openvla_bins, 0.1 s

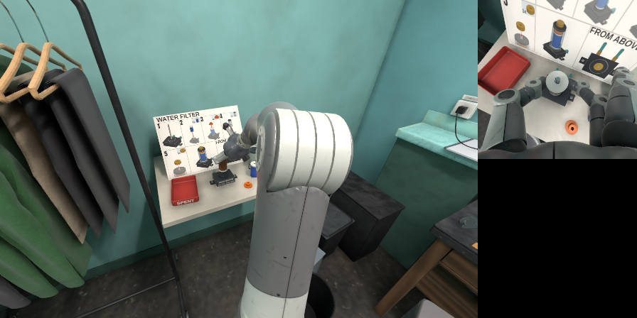R -68 -5 861, -49 33 81, 70 -39 59, 32, tips 0 -30 175, 30 108 170, 0 26 177, -30 112 167. Base. Head -41 33. Camera 600, 0 -83 -55

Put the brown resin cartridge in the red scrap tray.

128 116 120 128 128 128 28 128 128 128 128 128 128 128 128 128 128 126 129 128 128 128 128 128
